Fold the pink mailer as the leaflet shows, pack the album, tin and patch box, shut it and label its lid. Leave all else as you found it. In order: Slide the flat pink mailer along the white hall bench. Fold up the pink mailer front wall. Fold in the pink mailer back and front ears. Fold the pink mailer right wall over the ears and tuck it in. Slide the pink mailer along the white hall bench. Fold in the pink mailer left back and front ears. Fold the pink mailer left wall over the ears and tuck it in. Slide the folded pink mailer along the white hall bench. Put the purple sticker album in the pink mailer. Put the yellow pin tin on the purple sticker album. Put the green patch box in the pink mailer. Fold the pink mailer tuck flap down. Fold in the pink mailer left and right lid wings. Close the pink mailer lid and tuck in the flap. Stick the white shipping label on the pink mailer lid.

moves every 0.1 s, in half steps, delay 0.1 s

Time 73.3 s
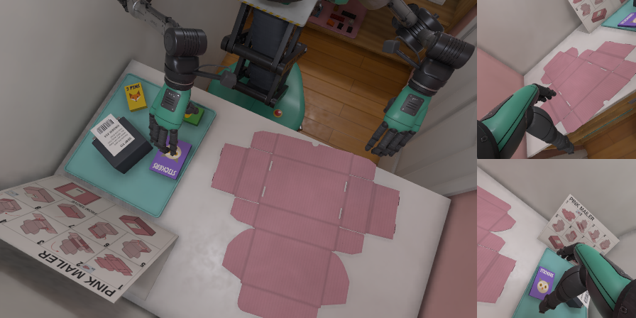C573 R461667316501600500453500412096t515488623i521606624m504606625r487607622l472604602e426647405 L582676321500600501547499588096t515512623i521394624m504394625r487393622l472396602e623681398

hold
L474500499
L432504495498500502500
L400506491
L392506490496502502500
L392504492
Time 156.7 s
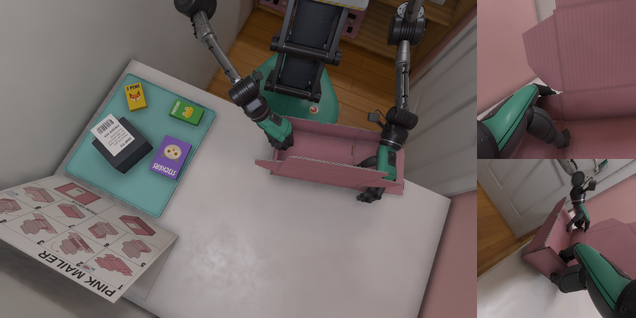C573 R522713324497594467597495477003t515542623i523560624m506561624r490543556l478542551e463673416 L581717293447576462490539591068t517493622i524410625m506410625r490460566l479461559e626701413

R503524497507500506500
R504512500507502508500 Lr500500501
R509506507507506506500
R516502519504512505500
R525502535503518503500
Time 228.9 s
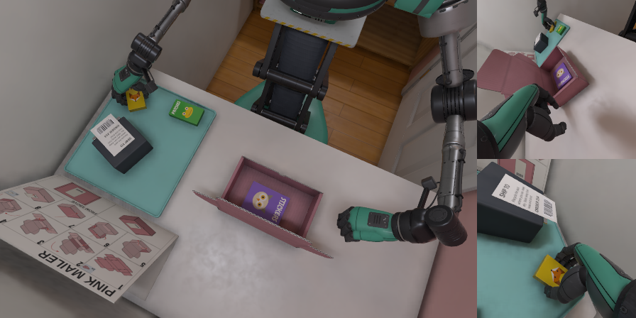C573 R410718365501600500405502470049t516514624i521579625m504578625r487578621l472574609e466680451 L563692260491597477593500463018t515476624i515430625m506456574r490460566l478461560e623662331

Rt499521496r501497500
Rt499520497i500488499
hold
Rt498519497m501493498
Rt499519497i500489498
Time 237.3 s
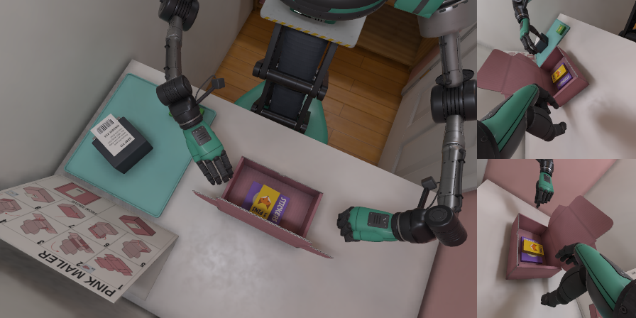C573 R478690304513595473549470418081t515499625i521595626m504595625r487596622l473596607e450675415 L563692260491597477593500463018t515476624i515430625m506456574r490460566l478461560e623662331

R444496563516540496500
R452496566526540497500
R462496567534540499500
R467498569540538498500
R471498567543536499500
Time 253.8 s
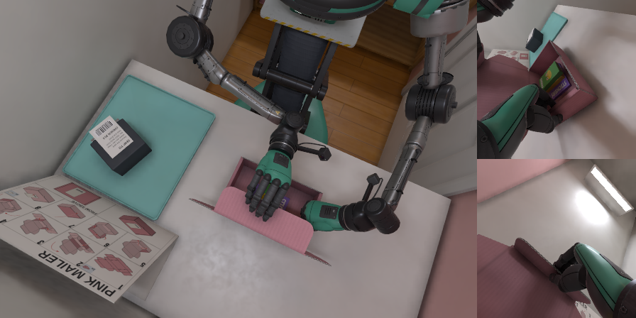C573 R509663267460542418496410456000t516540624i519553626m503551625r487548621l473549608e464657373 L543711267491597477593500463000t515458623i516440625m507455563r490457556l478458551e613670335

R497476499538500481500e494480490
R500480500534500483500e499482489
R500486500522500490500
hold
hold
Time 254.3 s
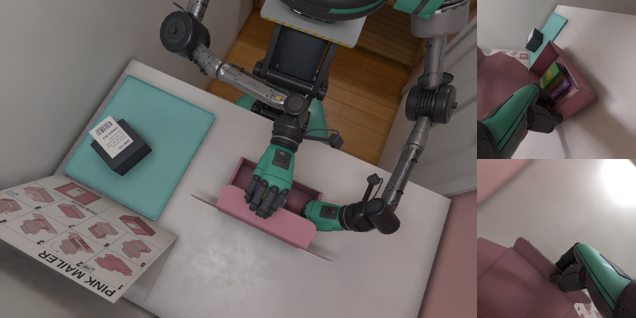C573 R509659267469569434485428432000t515540624i518553625m503551625r487549621l473549608e462652371 L543711267491597477593500463000t515458623i516440625m507455563r490457556l478458551e613670335

hold
Rt500527487r501495498
hold
R498498501
hold
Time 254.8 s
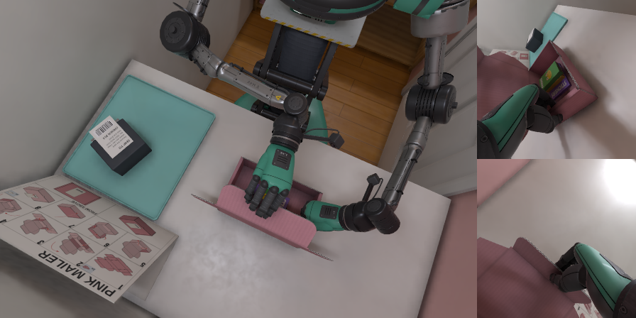C573 R509658267469569435485429432000t515540624i518553625m503551625r487548622l473549608e462652371 L543711267491597477593500463000t515458623i516440625m507455563r490457556l478458551e613670335

hold
hold
Rt500514494i502490496m501497498r501497499 L501502502t503486495i503515495
R498498501t499500500i500499500m500499500r500499500 L501498502t500499500i500501500
R499496503t500499500i499501500m500501500r500501500l500501500 L502492503t500501500i500499500
R502492508t500499500i499502500m500502500r500502500l500502500 L502482503500498500500t500501500i499499500
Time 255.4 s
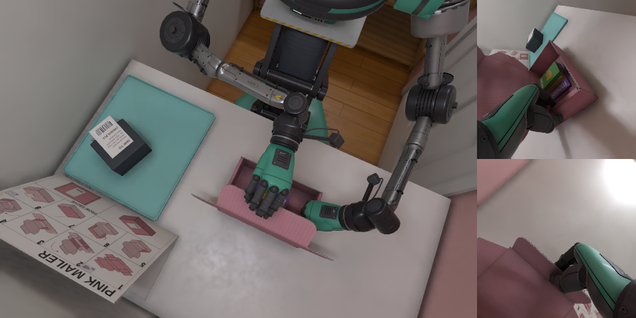C573 R509658267469569435485429432000t515538624i518553626m503552625r487549622l473549608e462652371 L543710267491597477593500463000t515460624i516438626m507455563r490457556l478458551e614670334

R507482517t500499500i499502500m500503500r500504500l500503500 L501462502t500502499i500499499
R512472525t500498500i499503500m500503500l500504500 L502444499500496500500t500502499i500498499
R513462536t500492500i500509500m500510501r500512500l499510500 L508436493508490502500t500513500i500491500m500502503r500502503l500501503
R509458545501500497500t500487500i502512500m500511500r500517500l499517501 L516438488517482506500m500501504r500501503
R476470548503500489500t500490500i502512500m500512500l499512501 L524448482527470512500i499495501m500501508r500502507l501502506
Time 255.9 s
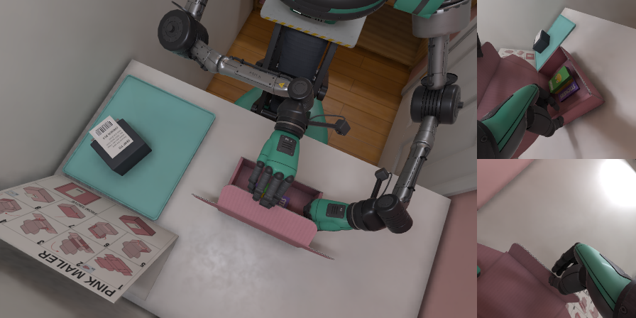C573 R511651274469569435484428432011t515533624i517560626m503559625r487557622l473557608e461652371 L544698267491598480595502468008t515467624i516433625m507456564r490458557l478459552e615668333

R436488545505498484500i503507500m501508500l500509501e437502547 L530460476534462515500i500501500m500501507r500500504
R406498545506498478500r500504500l500506500e417500569 L534466474537460516500i500502500m500500506r500501502l500500503
R396500547507498476500t500499500e418498583 L534466474537460516500i500502500m500500502r500500502l500500502
R399502545506498474500m500501500e424496589 L534466474536460514500m500500502l500500502
R408506540505496472500e433492590 L535468473536460514500m500500502r500500502
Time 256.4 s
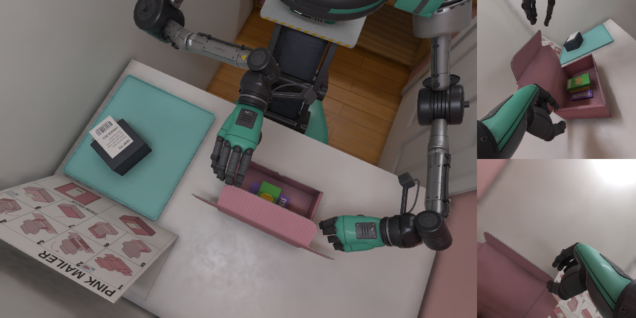C573 R490649287485577438472436428029t515525624i521569626m504569625r487570622l472572609e441652390 L553687261478597509597521509015t515474624i515431626m507457573r490459563l478461558e616664330

R423514530509494463500e447490582 L533470473534460515500r500500502
R434520516511494450500e460490575 L526470472534458515500l501500501
R443528509513494445500e470490565 L515474469536458514500
R447532504512494443500e475490558 L506474465537460516500r500501501
R451534495512492443500 L500474463535460517500
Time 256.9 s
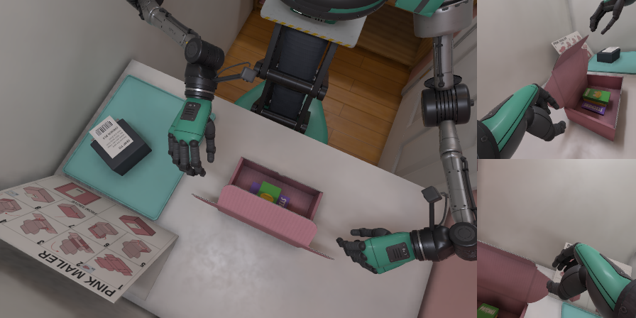C573 R475654292518581444456456422030t515524624i521569626m504569625r487570622l472572609e432650406 L557680254461588526585524547015t515474624i515431626m507457574r490459565l479461560e617663329

R455538484512492443500 L498474464534458515500
R458540471513494445500 L498474464534458515500
R461546462513494445500 L498474464537460516500
R463548459512492443500 L498476464537458516500
R464546460509494447500 L495478466537456516500
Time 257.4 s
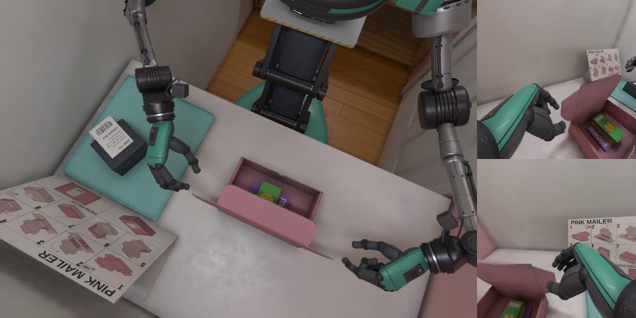C573 R466664286560566455447491416030t515524624i521569626m504569625r487570622l472572609e430649411 L556673245438570534558513580015t515474624i515431626m507457574r490460566l479461560e614662327

R477528476507496467500 L481486478534458515500
R493510492 L467496491531464515500
L473502501519478510500
hold
hold
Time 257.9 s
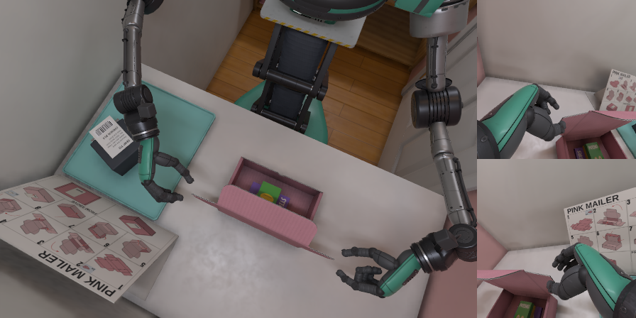C573 R462669282574554459449505414030t515524624i521569626m504569625r487570622l472572609e432651407 L550670241421555529532495595015t515474624i515431626m507457574r490460566l479461560e612665330

L500498500500500500500
hold
hold
L500500500
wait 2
R502500499
hold
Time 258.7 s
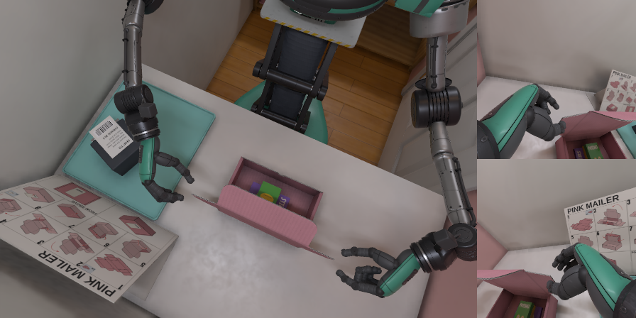C573 R462669282573554459449505414030t515524624i521569626m504569625r487570622l472572609e432651407 L550670241421555529531495595015t515474624i515431626m507457574r490460566l479461560e612665330

hold
R501500502
hold
R507504496t500506500i500494500m500495500r501494500l500495500 L496504505t500497501i500506500
R518512488498496501500 L485512511498498501500
R528518484498494501500i500494500m500495500r500494500l500495500 L477518515t500496501i500506500
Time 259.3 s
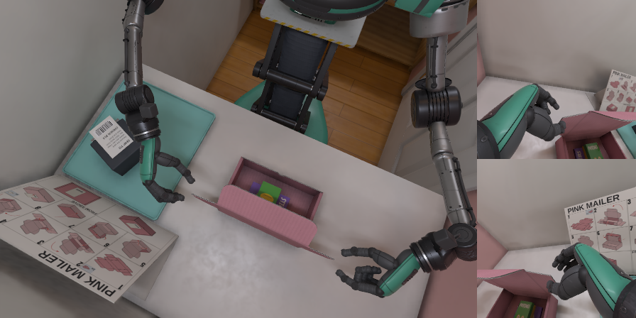C573 R463669281573554459449505414028t515525624i521568626m504569625r487569622l472571609e432651407 L550670241421555529532495595014t515474624i515432626m507457574r490460566l479461560e612666330

R531522482t500505500i500494500m500495500r500494500l500494500 L471522514t500495500i501506500
R528520484i500494500m500495500r500494500l500494500 L472520511t500494500i501506500
R522514490t500504500i500494500m500495500r500494500l500494500 L477516508t500494500i501506500
R511508496t500505500i500493500m500495500r500494500l500494500 L487508505t500494500i501506500
R506504499t500505500i500494500m500495500r500494500l500494500 L495502503t500494500i501506500
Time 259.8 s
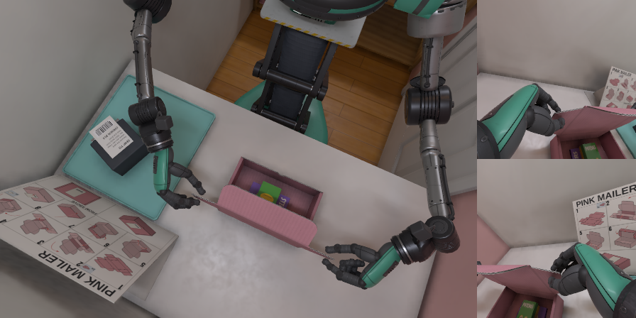C573 R470674277574554461451504413011t515533625i521558626m504560625r488559622l472561609e436654402 L544675244421554528531496595002t515467625i516442626m507457574r490460566l479461560e610669333

Rt500505500i500494499m500495500r500494500l500494500 Lt500494499i501506499
R500500500t500505500m500495500l501495500 L500500500t500494499i500504499
Rt499500500m500495500r500499499 Lt501492497i501509497m500500499r500500499l500500499
Rt500509497i500495499m500499499r500497499l500495500 Lt501484494i502516493m500500497r500500497l500500497
R503502505498508501500t501517493i500491497m500498498 L503500505497492499500t502479491i504523490
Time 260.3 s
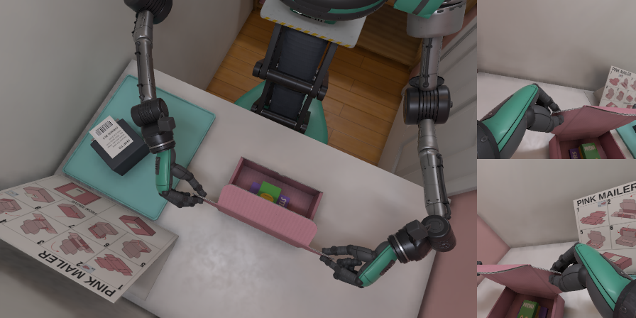C573 R470675277574554461451504413001t515536625i521552626m504553626r487553622l473553609e436654402 L543676244421554528531496595000t515461625i517447626m507457574r490460565l479461559e610670333

R509502516497522504500t502524490i499488495m500497497r501497499 L507500517494478501500i504522490m500500497r500500497
R516502525494532506500t502522491r501496498 L509500529489468501500t502479491m500500497r500500497l501499498
R518502529492536507500t502522491i498487495m501495498r501495498 L510502534488466502500m500500497l501499498
R520502528491536508500l500499500e531552531 L508502535488466502500m500500497r500500497l501499498
R521504525491536508500e540556526 L503504535488466502500m500500497r500500497l500500498
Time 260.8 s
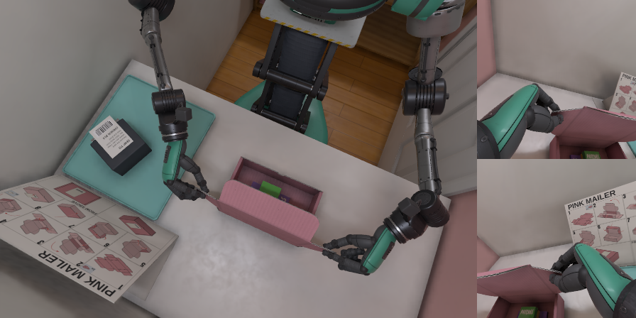C573 R473675281563555446436498424000t515539624i520551626m504553625r487554622l472549609e437660408 L545676248417555508511503599000t515460624i517448626m507457569r490460561l479460556e614677344

R524504523491536508500i500488495r501494497e549560518 L499504535489466501500
R527506524494538506500e558560509 L495506537491466500500m500500497r500499497l500500498
R531506522496538505500 L492506539496466500500
R534506520497538502500 L489508538498466501500t503482492m500500497l500499498e451528569
R535508517498538501500 L486510537501466502500e453522563
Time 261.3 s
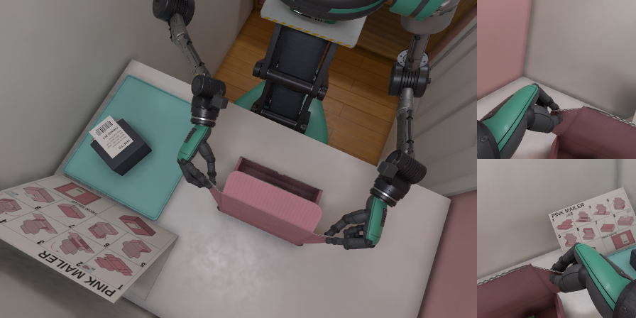C573 R477676287535554424413489452000t515540624i521552626m505553625r488553622l472549610e453676413 L546677256420554474476511596000t515458623i517447626m507457565r490459557l479460552e608688366

R537510516501538497500t502520492i498485494r500496498 L482512538503466501500t503482493m500499498r499499499e453516559
R537510514502538495500 L481512536505466502500e450512553
R539512513502538495500 L479514532507466505500e447508548
R535514510502538492500i501483493r501499500 L480516530508466507500i504523489m500499500r500498499e450506542
R532516507502536487500e561512466 L479516528511466508500e452502534
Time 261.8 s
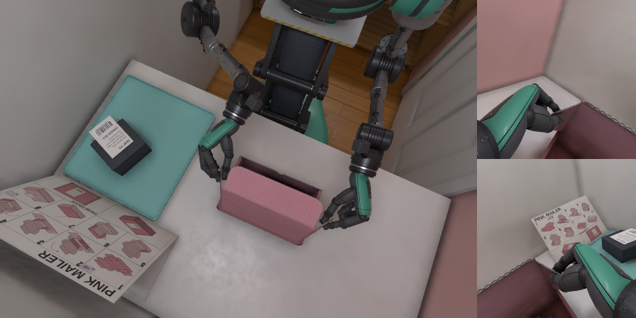C573 R485678291509553416402491484000t516540624i517553626m505552625r487550620l472549610e471684407 L545679264431554452447508584000t516459624i517447626m507456563r490458556l478459551e596691380

R532516505503534485500e547502460 L480516525512468509500e458500523
R530516504502534483500e544498459 L480516522512472509500e468498516
R528520505499528482500e544502476 L484520520511478512500e486500512
R526524510497516483500e533506498 L489526522510486513500t501479491e509500511
R523534517492500486500 L498536524504500516500e546502513
